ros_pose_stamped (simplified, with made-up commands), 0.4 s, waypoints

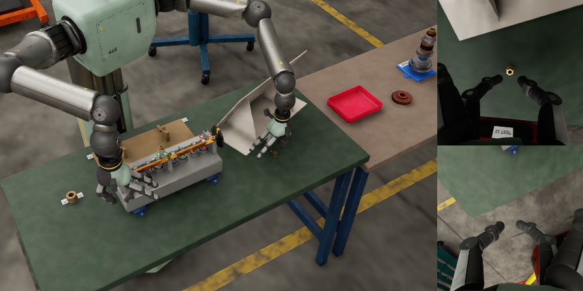R 576 -375 320, 1 1 -100, 58 81 1, 20, tips 0 -19 145, 23 103 129, 0 18 147, -23 103 129. L 600 318 42, -1 -5 -100, 26 96 -5, 26, tips 0 23 145, 23 -103 129, 0 -21 146, -23 -103 129. Base. Camera 1395 -801 1438, -49 49 -72, 71 70 0
right_pose: {position: {x: 0.5758, y: -0.3749, z: 0.3199}, orientation: {x: 0.306, y: 0.952, z: 0.005, w: 0.003}}
right_gripper: {position: 0.0200}
right_thumb: {thumb_x: 0.0000, thumb_y: -0.0193, thumb_z: 0.1445}
right_index: {index_x: 0.0230, index_y: 0.1025, index_z: 0.1289}
right_middle: {middle_x: 0.0000, middle_y: 0.0183, middle_z: 0.1469}
right_ring: {ring_x: -0.0230, ring_y: 0.1026, ring_z: 0.1290}
left_pose: {position: {x: 0.5998, y: 0.3182, z: 0.0418}, orientation: {x: -0.133, y: -0.991, z: 0.027, w: 0.002}}
left_gripper: {position: 0.0260}
left_thumb: {thumb_x: 0.0000, thumb_y: 0.0228, thumb_z: 0.1452}
left_index: {index_x: 0.0230, index_y: -0.1028, index_z: 0.1291}
left_middle: {middle_x: 0.0000, middle_y: -0.0209, middle_z: 0.1463}
left_ring: {ring_x: -0.0230, ring_y: -0.1028, ring_z: 0.1291}
base: {forward: 0.0000, left: 0.0000, turn_left: 0.000}

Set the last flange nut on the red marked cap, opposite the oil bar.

right_pose: {position: {x: 0.5760, y: -0.3748, z: 0.3199}, orientation: {x: 0.306, y: 0.952, z: 0.005, w: 0.003}}
right_gripper: {position: 0.0203}
right_thumb: {thumb_x: 0.0000, thumb_y: -0.0190, thumb_z: 0.1440}
right_index: {index_x: 0.0230, index_y: 0.1033, index_z: 0.1290}
right_middle: {middle_x: 0.0000, middle_y: 0.0186, middle_z: 0.1470}
right_ring: {ring_x: -0.0230, ring_y: 0.1026, ring_z: 0.1291}
left_pose: {position: {x: 0.5992, y: 0.3167, z: 0.0312}, orientation: {x: -0.137, y: -0.990, z: 0.025, w: 0.000}}
left_gripper: {position: 0.0223}
left_thumb: {thumb_x: 0.0000, thumb_y: 0.0198, thumb_z: 0.1447}
left_index: {index_x: 0.0230, index_y: -0.1027, index_z: 0.1291}
left_middle: {middle_x: 0.0000, middle_y: -0.0184, middle_z: 0.1459}
left_ring: {ring_x: -0.0230, ring_y: -0.1027, ring_z: 0.1291}
